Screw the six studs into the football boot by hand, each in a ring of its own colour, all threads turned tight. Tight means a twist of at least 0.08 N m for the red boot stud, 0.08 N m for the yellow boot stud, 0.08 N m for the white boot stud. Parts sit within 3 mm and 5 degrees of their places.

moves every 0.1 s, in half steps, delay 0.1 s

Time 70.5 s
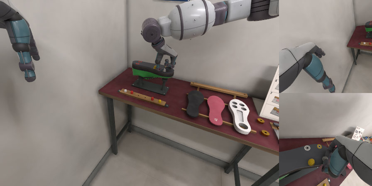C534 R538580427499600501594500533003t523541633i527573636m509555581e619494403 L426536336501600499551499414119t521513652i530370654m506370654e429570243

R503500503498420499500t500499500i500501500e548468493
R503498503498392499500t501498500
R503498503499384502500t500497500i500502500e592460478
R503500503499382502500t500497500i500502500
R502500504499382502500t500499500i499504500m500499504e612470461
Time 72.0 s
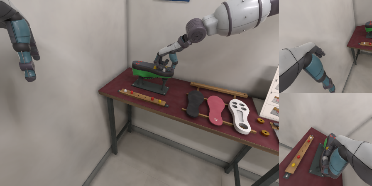C534 R538580429501600500413501549007t524538633i526578636m509554592e660476388 L426536336500600499551499414119t521513652i530370654m506370654e429570244

R497498503499458502500
R498504499497458500500e492512506
R497500500497456500500e500536503
R497498500500456500500e503548500
R497496500499456502500e500548500
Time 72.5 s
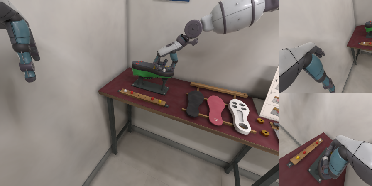C534 R537580429501600500401501512007t524538633i526578636m509554593e657475390 L426537336501600499551499414119t521513652i530370654m506370654e429570243

R498500499499452502500e492550504
R500504497500440500500
R497502497500428500500
R494500498498416499500
R496502499498402499500
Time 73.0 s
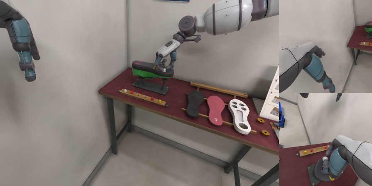C534 R537580428500600501408500461007t524538633i526578636m509554593e654486391 L426536336500600499551499414119t521513652i530370654m506370654e429570243

R496502499498390499500e400518541
R497502497498384499500
R497500497500382497500e385500537
R500500497501382496500
R501498498501382496500e394478526
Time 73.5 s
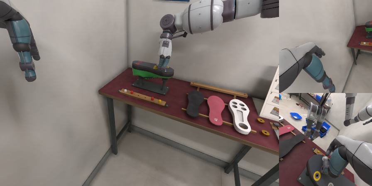C534 R536580427498600500481500402007t524538633i526578636m509554593e630491401 L426536336500600499551499414119t521513652i530370654m506370654e429570244

R504500498501384496500e408472519
R504498501503384497500t500502500i501497499
R506500500503382497500t500505500i501494499e444474510
R507502501504396495500i501495500
R503502503504438495500t499499500i500495500
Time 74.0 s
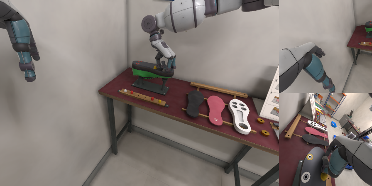C534 R537581426498600499575501434003t525541633i527574635m509554593e611486405 L426537336501600499551499414119t521513652i530370654m506370654e429570243

Rt499500499i500499499
R503504503t500503498i501497497m500500497
R502502504503512500500t500506498i501496497m500499496
R499502504501554498500e507508498
R497502503501594498500t501506498i501495498m500500496
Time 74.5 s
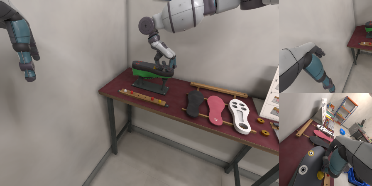C534 R537581426499600500582501442002t524541632i527573634m509554590e609485405 L426536336501600499551499414119t521513652i530370654m506370654e429570244

R496502505501614498500m500500496e542520494
R497502503500618500500m500500496
R497502503500618500500m500500496e578512485
R497502503502618501500
R500500503502618501500m500500496e604500473
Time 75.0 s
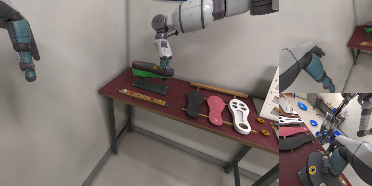C534 R536581427501600501495501400001t524542632i528573635m509554584e620489403 L426536336501600499551499414119t521513652i530370654m506370654e429570244

R500502503500618503500
R502500504500618503500m500501497e612488461
R503500503502612504500
R502500501502598504500e588478461
R502500501502584504500
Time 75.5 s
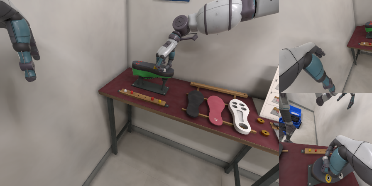C534 R536581429502600500413502451002t524541632i528573635m509555580e646487395 L426536336501600500551499414119t521513652i530370654m506370654e429570243

R502500501502576501500
R502502501502566501500
R502500501502556501500e527472486
R502500501502550501500
R502502501502548501500
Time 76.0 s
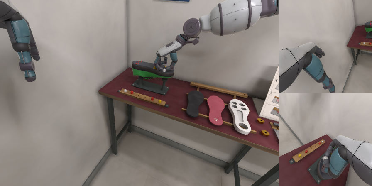C534 R537580429501600499400501509002t524541632i528573635m509555579e658481389 L426536336501600499551499414119t521513652i530370654m506370654e429570243

R502500501503548500500
R503500500503550500500
R502502501500550500500
R502502501500550500500
R502500501503550500500
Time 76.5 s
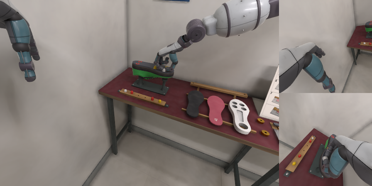C534 R538580429501600499413501550002t524541632i528573635m509555579e661479387 L426536336501600499551499414119t521513652i530370654m506370654e428570244

R503500500503558500500
R503500500502570501500
R502500501500578500500
R501500498501588498500e451520527
R500502497501600498500
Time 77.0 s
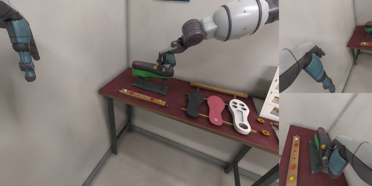C534 R538580428500600499455501590002t524541633i528572635m509555579e660486388 L426536336500600499551499414119t521513652i530370654m506370654e428570244

R500502497501610498500e407522545
R500504494500614497500t502505498i500497499m500501500
R498504496501616496500t502504499i499498500m500500502e386530545
R498504496500618494500i500498500m500500503
R498504496500618494500m500499504e393538528
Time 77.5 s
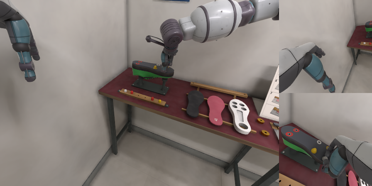C534 R538580427498600500550501587002t524541633i527572635m509555581e639492397 L426536336500600499551499414119t521513652i530370654m506370654e429570244

R495504496498616496500e405534519
R497504497498588496500e430516514
R498504499498544496500
R500504500
hold
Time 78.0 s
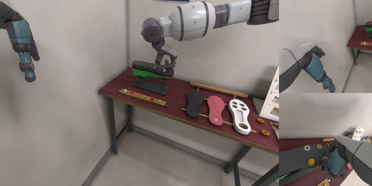C534 R538580427499600501595500533002t524541633i527572635m509555584e621498402 L426537336501600499551499414119t521513652i530370654m506370654e429570243

Rm500500501
Rt501502499i500499499
R500502500t499500500i500501500m500500499e496486502
R502502501497476500500t500499500m500500499e505462504
R500500503497438500500t500499500i500501500
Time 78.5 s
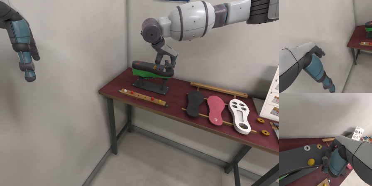C534 R538580427500600501594500534003t524541633i527573635m509555584e620497402 L426536336501600499551499414119t521513652i530370654m506370654e429570243

R503500503497410500500t501498500i500501500e556458492
R504498501497394500500t501498500i500502500
R503498503499386502500t500497500i500502500
R502500504499384502500i499503500m500500503
R502500504499384502500t499500501m500500506
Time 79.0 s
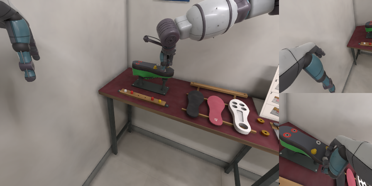C534 R538580428501600500536500593007t525538633i527576635m509555584e635488400 L426536336501600500551499414119t521513652i530370654m506370654e429570244

R499498504497384503500m500500507e608478452
R499500504497388503500m500500505
R499498504499402504500t500501500m500500503e572478461
R497500503499414504500m500500502
R497498503496424505500
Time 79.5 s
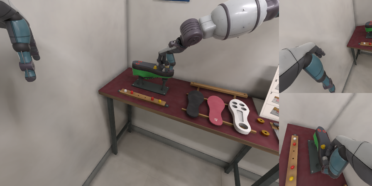C534 R538580429502600500446501584007t524538633i526578635m509554591e657483390 L426536336501600500551499414119t521513652i530370654m506370654e429570244

R497502503497434503500e515478492
R497498503499446504500
R497498500497452503500
R497498500496452502500
R496500502499452502500
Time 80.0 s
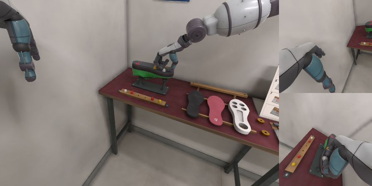C534 R538580429501600500411501545007t524539633i526578635m509554592e661477388 L426536336500600499551499414119t521513652i530370654m506370654e428570244

R496500502499454502500
R497500500499454502500e490518505
R497498500497454500500
R500500500497452500500
R498500499500448500500
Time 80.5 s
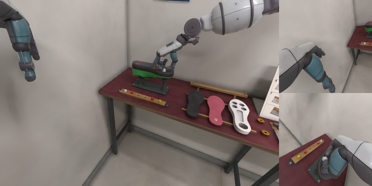C534 R537580429501600500400501505007t524539633i526578635m509554592e658478389 L426536336500600499551499414119t521513652i530370654m506370654e429570243

R497502497500438500500
R494500498499428502500
R496502499497418500500e439522529
R497502497498404499500
R497500497500390500500e399512543
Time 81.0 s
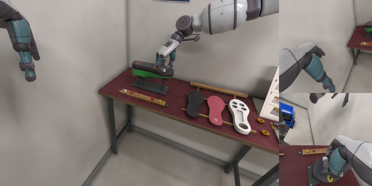C534 R537580428500600500416500446007t524539633i526578635m509554592e650485393 L426536336500600499551499414119t521513652i530370654m506370654e429570243

R495502496498384499500
R497500497500384497500e385502537
R500500497501384496500
R501500498501382496500e397490523
R504502498501382496500
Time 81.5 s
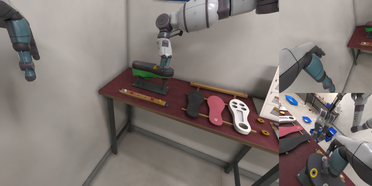C534 R536580427498600500501500400007t524539633i526578635m509554592e625488402 L426536336500600499551499414119t521513652i530370654m506370654e429570244

R504500501503382497500e426478513
R504500501504382495500
R504500501504396495500e461474506
R504502501503438497500
R502506501t499501500i501497500
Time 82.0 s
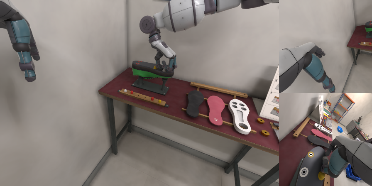C534 R537580427498600499583501445006t525540633i526578635m509554592e609484405 L426536336500600499551499414119t521513652i530370654m506370654e429570244

Rt500499500i501495500
Rt500499500
Ri500495500
Rt500503499i500497498
Rt501509497i501492496m500500497
R500502503501500498500t502515494i503488493m500499496
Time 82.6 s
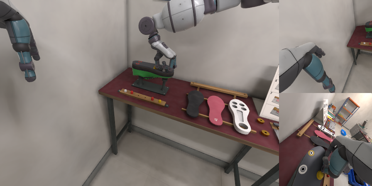C534 R537581426499600500585501448003t524540633i527573636m509554592e608483405 L426536336501600499551499414119t521513652i530370654m506370654e429570244

R500502503t502513495i502489494
Rt502513494i502488493m500500496
Rt502513494i502487493m500500496
Rm500500496
Rm500500496
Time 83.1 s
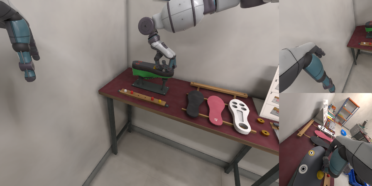C534 R537581427499600500585501448001t524542632i527573635m509554586e608483406 L426536336501600499551499414119t521513652i530370654m506370654e429570244

R500502503500514500500
R499502502500554500500m500500496e510512498
R497504503500594500500
R497504503500614500500e543522492
R497504503500618500500m500502498
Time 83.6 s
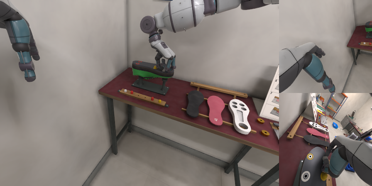C534 R537581427500600501563501422001t524542632i528573635m509554581e610485405 L426536336501600500551499414119t521513652i530370654m506370654e429570243

R497504503500618500500e577512486
R497504503500618500500
R497504503502618501500e603502474
R500502503502618501500
R500502503500618503500e612490461
